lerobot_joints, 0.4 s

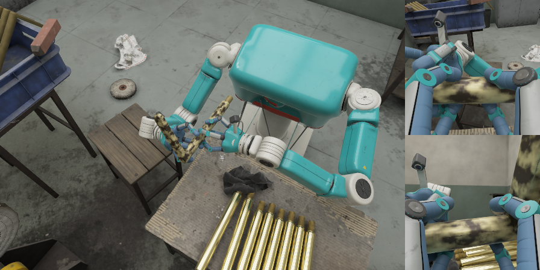R joints 60 20 17 102 110 -66 89, 580 -149 795, 16 91 38, 75 14 -65, 62, tips 0 -37 123, 35 0 123, 0 39 123, -31 0 122. L joints 100 33 -46 98 -83 39 -66, 507 -145 782, -2 -98 -22, -78 -12 61, 39, tips 0 27 122, 26 0 122, 0 -25 122, -24 0 122. Torso joints 34. Camera 936 76 1489, -49 -26 -83, -48 88 0
{"right_j1.pos": 59.7, "right_j2.pos": 19.9, "right_j3.pos": 16.6, "right_j4.pos": 102.2, "right_j5.pos": 109.5, "right_j6.pos": -65.8, "right_j7.pos": 89.4, "right_grip.pos": 49, "right_thumb_x.pos": 0.0, "right_thumb_y.pos": -36.8, "right_thumb_z.pos": 122.8, "right_index_x.pos": 34.9, "right_index_y.pos": 0.0, "right_index_z.pos": 122.6, "right_middle_x.pos": 0.0, "right_middle_y.pos": 38.7, "right_middle_z.pos": 122.8, "right_ring_x.pos": -31.2, "right_ring_y.pos": 0.0, "right_ring_z.pos": 122.0, "left_j1.pos": 100.0, "left_j2.pos": 33.3, "left_j3.pos": -45.8, "left_j4.pos": 98.1, "left_j5.pos": -82.6, "left_j6.pos": 39.3, "left_j7.pos": -65.6, "left_grip.pos": 31, "left_thumb_x.pos": 0.0, "left_thumb_y.pos": 27.1, "left_thumb_z.pos": 121.7, "left_index_x.pos": 26.1, "left_index_y.pos": 0.0, "left_index_z.pos": 122.0, "left_middle_x.pos": 0.0, "left_middle_y.pos": -25.1, "left_middle_z.pos": 121.9, "left_ring_x.pos": -24.3, "left_ring_y.pos": 0.0, "left_ring_z.pos": 121.6, "t1.pos": 34.3}

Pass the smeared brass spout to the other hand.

{"right_j1.pos": 59.1, "right_j2.pos": 20.0, "right_j3.pos": 16.8, "right_j4.pos": 102.6, "right_j5.pos": 109.9, "right_j6.pos": -66.0, "right_j7.pos": 89.7, "right_grip.pos": 49, "right_thumb_x.pos": 0.0, "right_thumb_y.pos": -37.5, "right_thumb_z.pos": 122.8, "right_index_x.pos": 40.9, "right_index_y.pos": 0.0, "right_index_z.pos": 123.6, "right_middle_x.pos": 0.0, "right_middle_y.pos": 38.5, "right_middle_z.pos": 122.8, "right_ring_x.pos": -52.8, "right_ring_y.pos": 0.0, "right_ring_z.pos": 122.6, "left_j1.pos": 100.0, "left_j2.pos": 33.4, "left_j3.pos": -45.5, "left_j4.pos": 97.9, "left_j5.pos": -82.6, "left_j6.pos": 39.0, "left_j7.pos": -66.2, "left_grip.pos": 19, "left_thumb_x.pos": 0.0, "left_thumb_y.pos": -1.6, "left_thumb_z.pos": 105.2, "left_index_x.pos": -13.9, "left_index_y.pos": 0.0, "left_index_z.pos": 93.0, "left_middle_x.pos": 0.0, "left_middle_y.pos": 14.7, "left_middle_z.pos": 92.9, "left_ring_x.pos": 14.6, "left_ring_y.pos": 0.0, "left_ring_z.pos": 93.4, "t1.pos": 34.6}
